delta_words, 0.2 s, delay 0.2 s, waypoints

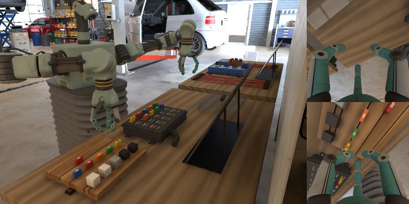R -169 375 761, 0 100 0, -87 0 49, 23, tips 0 -19 146, 17 10 147, -17 10 146. L 187 293 1321, 0 100 0, -49 0 -87, 71, tips 0 43 146, 37 -22 146, -37 -22 146. Base. Camera 1334, 0 34 94, 100 1 0

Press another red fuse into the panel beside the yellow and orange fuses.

R left 44 down 3 near 63 ccw 1 close 1t500500500i500500500m500501500 L right 0 cw 1 open 1i500500500m500500500 B500500500
